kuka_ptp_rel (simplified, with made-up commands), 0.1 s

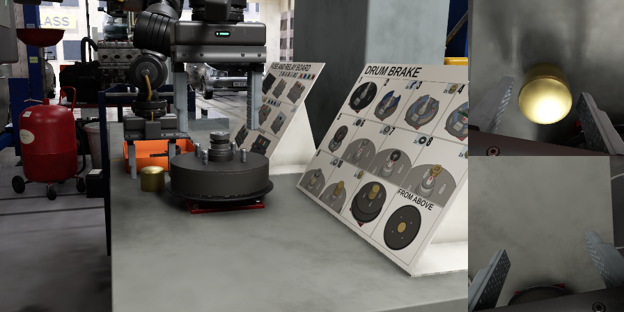R joints 113 42 -117 127 -71 7 83, 430 -284 196, 0 0 -100, -100 1 0, 80. L joints 88 13 -118 119 -65 -15 103, 383 114 38, 0 0 -100, 100 -1 0, 68. Torso joints 783. Camera 290 -846 274, 27 94 -21, 96 -27 0

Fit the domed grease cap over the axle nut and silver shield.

R: PTP_REL {A1 -0.01, A2 -0.02, A3 0.00, A4 -0.05, A5 0.00, A6 0.01, A7 -0.03}
L: PTP_REL {A1 -0.19, A2 -0.06, A3 -0.06, A4 -0.16, A5 0.05, A6 -0.13, A7 -0.09}
